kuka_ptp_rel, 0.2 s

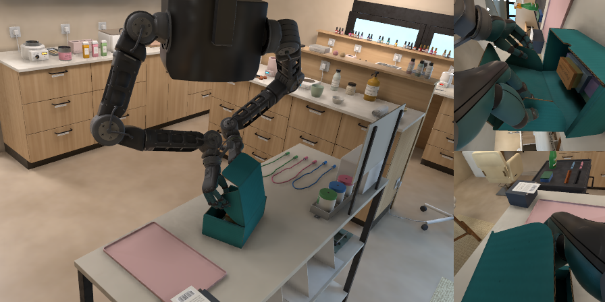R joints 19 25 -96 110 -27 -88 162, 274 22 1017, 37 54 -75, 65 -73 -20, 0, tips 15 40 123, 22 52 124, 5 55 125, -12 58 121. L joints -48 33 -52 113 -102 -62 52, 125 149 1027, 60 53 -60, -73 66 -15, 0, tips 16 -37 123, 21 -49 125, 5 -49 123, -12 -49 120. Torso joints 662. Base. Camera 1311 -389 1770, -84 31 -45, 30 95 11

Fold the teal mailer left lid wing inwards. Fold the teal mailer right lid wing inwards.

R: PTP_REL {A1 -4.97, A2 2.93, A3 1.41, A4 -2.21, A5 -9.06, A6 7.45, A7 6.69}
L: PTP_REL {A1 2.96, A2 -4.67, A3 -2.17, A4 -10.18, A5 -8.22, A6 -6.00, A7 2.44}
L: SET_thumb({thumb_x -0.2, thumb_y 0.9, thumb_z 0.2})
L: SET_index({index_x -0.4, index_y 2.1, index_z -1.1})
